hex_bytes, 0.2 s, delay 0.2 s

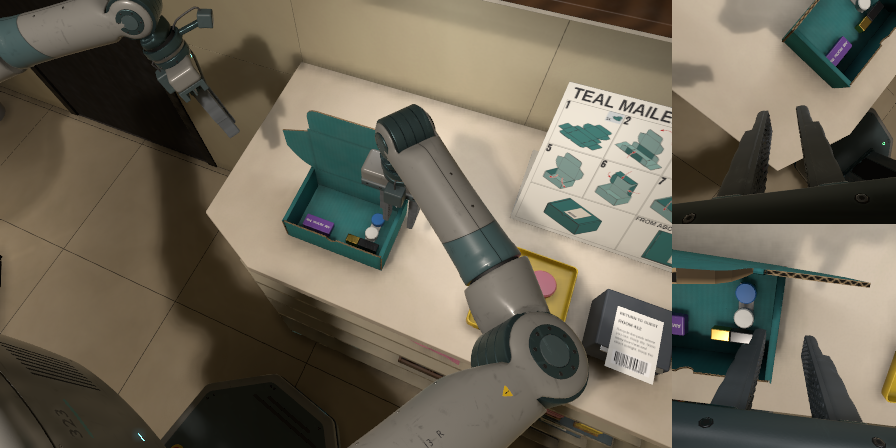R 53 811 415, 0 100 0, 91 0 -42, 37. L -272 717 583, 31 94 -15, 40 -27 -88, 26. Base. Camera 934, -8 89 44, 100 9 0

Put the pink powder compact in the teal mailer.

7EEA958367FD7ED812B5B800800800800800800CB7800800800
